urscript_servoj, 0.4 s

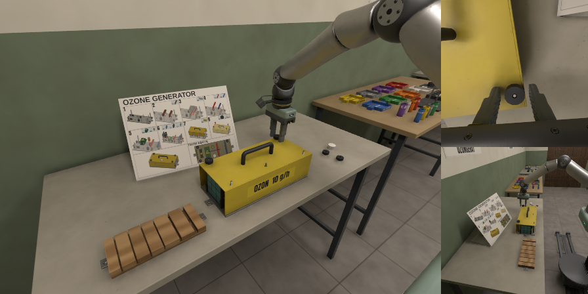R joints 11 51 2 74 -2 55 85, 666 -104 115, 0 0 -100, 100 -7 0, 40. Torso joints 574. Base. Camera 129 468 511, 74 -44 -51, -52 -85 -1
servoj([0.1853, 0.8863, 0.0324, 1.2998, -0.0274, 0.9558, 1.4915])
rq_move(162)
set_torso([0.574])
set_base([0.000, 0.000, 0.0000])

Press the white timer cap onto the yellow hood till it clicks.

servoj([0.2912, 0.8613, 0.0825, 1.2911, -0.0723, 0.9904, 1.2522])
rq_move(153)
